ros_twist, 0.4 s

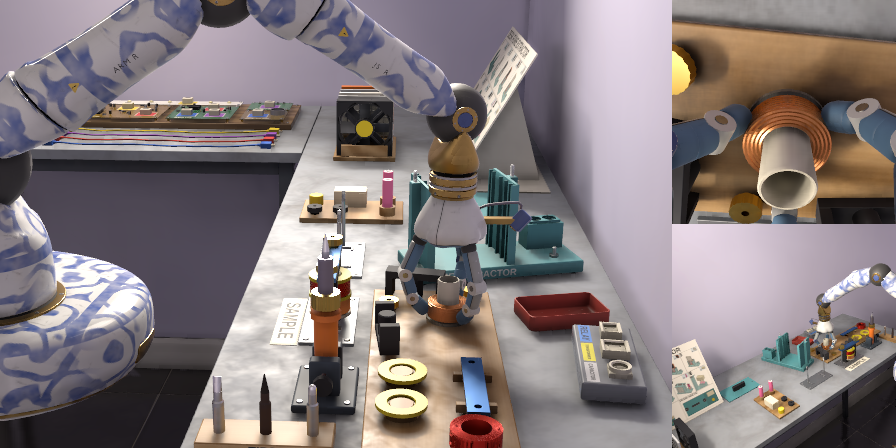R 590 173 30, -2 0 -100, -35 -94 1, 48, tips 0 -31 146, 30 17 147, -26 15 146. Camera 607 -996 525, -13 94 -31, 99 14 0

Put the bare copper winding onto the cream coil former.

twist: {linear: {x: 0.000, y: 0.000, z: -0.006}, angular: {x: 0.00, y: 0.00, z: 0.00}}
gripper: {position: 0.060}
thumb: {thumb_x: 0.000, thumb_y: -0.028, thumb_z: 0.003}
index: {index_x: 0.030, index_y: 0.017, index_z: 0.004}
middle: {middle_x: -0.029, middle_y: 0.017, middle_z: 0.004}
